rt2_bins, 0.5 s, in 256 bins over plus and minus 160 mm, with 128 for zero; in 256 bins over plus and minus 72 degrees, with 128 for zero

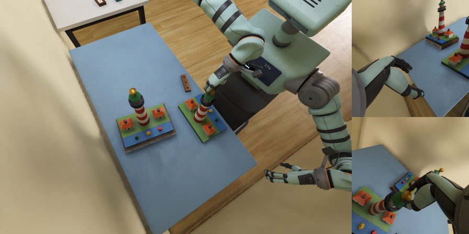R 408 -33 298, 0 0 -100, 98 -21 0, 11, tips 8 22 104, 14 54 105, 5 37 59. L 412 334 220, -13 -41 -90, -96 30 0, 59, tips 12 -4 104, 18 -76 105, 4 -75 105. Base. Camera 749 113 819, -29 -27 -92, -76 65 5

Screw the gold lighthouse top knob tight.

0 128 128 128 128 128 117 203 126 110 133 126 143 133 128 128 130 128 128 128 128 128 128 66 128 128 128 128 128 128 128 128 128 128 128 128
